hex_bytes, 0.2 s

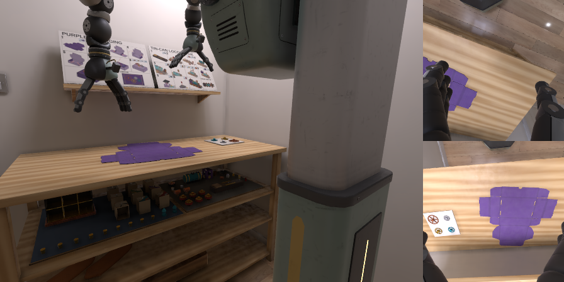R -85 -152 994, 0 100 0, -82 0 -57, 126, tips 0 -102 125, 23 101 130, 0 101 130, -23 101 130. L -349 14 677, 0 100 -1, -63 0 -78, 126, tips 0 76 145, 23 -74 147, 0 -74 147, -23 -74 147. Base. Camera 1059, 0 18 98, 100 -1 0

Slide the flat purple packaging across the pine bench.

7F981F8018008008000008008008008008008008008008008008008007F381880A800800800000800800800800800800800800800800800800803806802
